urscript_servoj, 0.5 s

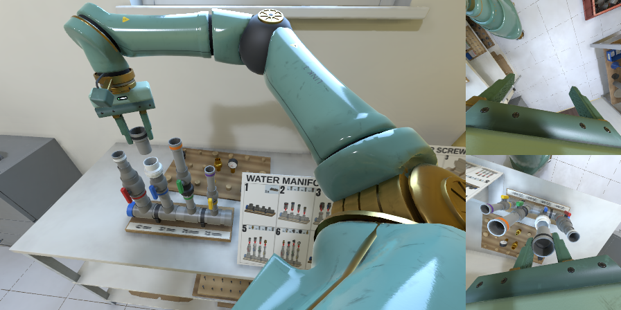R joints 118 27 -107 77 -104 110 -146, 534 -170 386, -1 -1 -100, 39 92 -1, 36. L joints 125 10 63 92 7 135 15, 213 581 529, 0 0 -100, 0 100 0, 110. Torso joints 394. Base. Head -46 40. Camera 107 -60 641, 53 -55 -64, -72 -70 0
servoj([2.0666, 0.4752, -1.8630, 1.3413, -1.8106, 1.9204, -2.5550]) # right
rq_move(171) # right
servoj([2.1856, 0.1771, 1.1058, 1.6082, 0.1180, 2.3648, 0.2592]) # left
rq_move(0) # left
set_torso([0.394])
set_base([0.000, 0.000, 0.0000])
set_head([-0.8002, 0.6983])

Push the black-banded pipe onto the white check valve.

servoj([2.0361, 0.4926, -1.8588, 1.3748, -1.8201, 1.8833, -2.5178]) # right
rq_move(255) # right
servoj([2.1857, 0.1756, 1.1057, 1.6088, 0.1169, 2.3653, 0.2594]) # left
